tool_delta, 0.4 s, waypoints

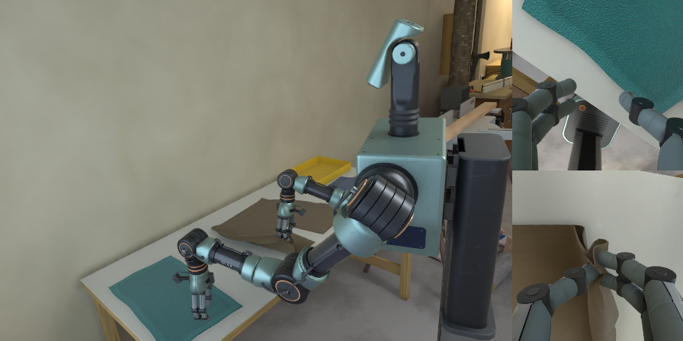R 40 779 1303, -11 98 -15, -58 -18 -79, 0, tips 0 -7 142, 12 7 144, -12 7 144. L -238 789 935, 0 100 0, 16 0 99, 43, tips 0 31 145, 12 -29 146, -12 -29 146. Base. Camera 876, -4 35 94, 99 10 0

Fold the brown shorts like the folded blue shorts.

R501461488487502495500t500525484i500479489m500482491 L500500500500500500501t500500500i500499500m500499500 B500500500
